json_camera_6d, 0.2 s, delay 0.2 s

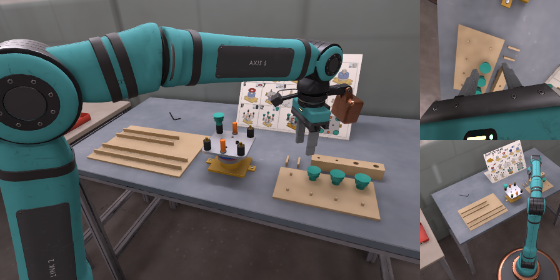R 258 12 686, 7 86 51, -14 -50 85, 52. Camera 1315, -8 -86 -51
{"arm": {"position": [0.258, 0.012, 0.686], "rotation": [-0.988, 0.128, -0.082, -0.136, -0.501, 0.855], "gripper": 0.052}}

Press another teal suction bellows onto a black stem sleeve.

{"arm": {"position": [0.290, 0.053, 0.688], "rotation": [-0.988, 0.135, -0.079, -0.136, -0.494, 0.858], "gripper": 0.052}}
